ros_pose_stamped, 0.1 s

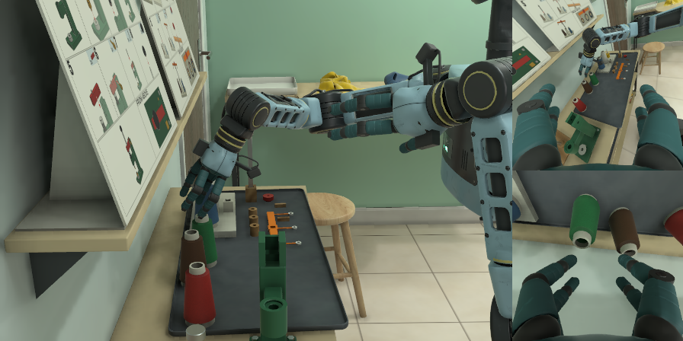R 630 -60 159, 52 7 -85, -14 99 -1, 55, tips 19 -36 131, 19 36 131, -19 36 131, -19 -36 131. L 333 230 383, 49 -76 -42, -87 -39 -29, 112, tips 19 66 131, 19 -66 131, -19 -66 131, -19 66 131. Base. Camera 519 1091 621, -1 -94 -33, -100 2 -2
right_pose: {position: {x: 0.6304, y: -0.0600, z: 0.1587}, orientation: {x: -0.068, y: 0.959, z: 0.016, w: 0.274}}
right_gripper: {position: 0.0553}
right_thumb: {thumb_x: 0.0188, thumb_y: -0.0357, thumb_z: 0.1310}
right_index: {index_x: 0.0186, index_y: 0.0358, index_z: 0.1311}
right_middle: {middle_x: -0.0186, middle_y: 0.0357, middle_z: 0.1310}
right_ring: {ring_x: -0.0186, ring_y: -0.0358, ring_z: 0.1308}
left_pose: {position: {x: 0.3327, y: 0.2301, z: 0.3827}, orientation: {x: 0.663, y: -0.522, z: 0.506, w: 0.178}}
left_gripper: {position: 0.1117}
left_thumb: {thumb_x: 0.0186, thumb_y: 0.0660, thumb_z: 0.1311}
left_index: {index_x: 0.0186, index_y: -0.0662, index_z: 0.1310}
left_middle: {middle_x: -0.0186, middle_y: -0.0662, middle_z: 0.1310}
left_ring: {ring_x: -0.0186, ring_y: 0.0660, ring_z: 0.1311}
base: {forward: 0.0000, left: 0.0000, turn_left: 0.000}

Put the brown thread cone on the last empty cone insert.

right_pose: {position: {x: 0.6332, y: -0.0052, z: 0.1470}, orientation: {x: -0.082, y: 0.957, z: 0.017, w: 0.277}}
right_gripper: {position: 0.0558}
right_thumb: {thumb_x: 0.0188, thumb_y: -0.0359, thumb_z: 0.1310}
right_index: {index_x: 0.0186, index_y: 0.0362, index_z: 0.1312}
right_middle: {middle_x: -0.0186, middle_y: 0.0356, middle_z: 0.1310}
right_ring: {ring_x: -0.0186, ring_y: -0.0361, ring_z: 0.1309}
left_pose: {position: {x: 0.3327, y: 0.2307, z: 0.3826}, orientation: {x: 0.663, y: -0.522, z: 0.506, w: 0.178}}
left_thumb: {thumb_x: 0.0186, thumb_y: 0.0661, thumb_z: 0.1310}
left_ring: {ring_x: -0.0186, ring_y: 0.0662, ring_z: 0.1310}
base: {forward: -0.0002, left: 0.0000, turn_left: 0.000}
